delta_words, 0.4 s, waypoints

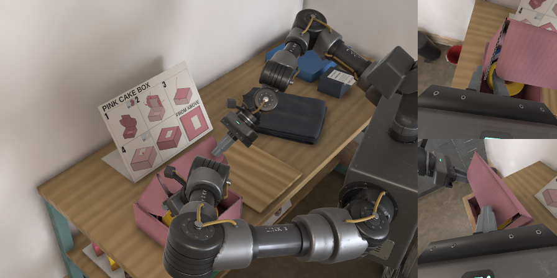R 30 907 1023, -68 60 -42, -53 0 85, 0. L -100 968 878, -49 74 45, 68 0 74, 24. Base. Camera 1188, 0 64 77, 100 -1 0

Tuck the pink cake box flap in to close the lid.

R down 2 away 2 tipaway 0 L right 17 up 12 near 17 tipnear 6 tipright 8 open 1
